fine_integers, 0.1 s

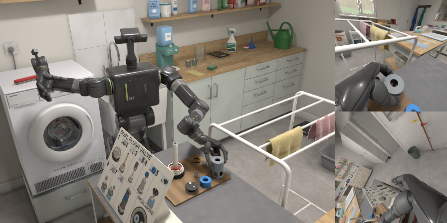R 251 -448 415, 72 66 -22, 56 -74 -37, 96, tips 15 -12 123, 21 106 124, 4 106 125, -13 107 122, -28 104 102. L 701 158 86, 66 -12 -74, -18 -98 -1, 55, tips 15 -10 125, 24 -80 126, 7 -81 126, -10 -40 66, -22 -40 59. Base. Camera 1667 -505 902, -83 36 -43, 41 91 -3
25105,-44788,41509,-20107,-3587,-13756,9600,1494,-1204,12306,2111,10565,12424,394,10633,12532,-1255,10669,12163,-2816,10436,10223,70115,15807,8626,28656,-2622,11026,5533,1505,-1004,12491,2410,-8016,12601,664,-8059,12579,-974,-4036,6600,-2172,-3956,5903,0,0,0

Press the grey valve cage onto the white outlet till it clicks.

25117,-44806,41501,-20115,-3593,-13754,9600,1492,-1200,12307,2112,10562,12425,393,10631,12533,-1256,10666,12164,-2816,10434,10224,70142,15778,8593,28653,-2625,11021,3807,1805,-4904,11491,2210,-6416,12201,564,-6259,11979,-974,-4036,6300,-2072,-3956,5703,-1,-2,-1
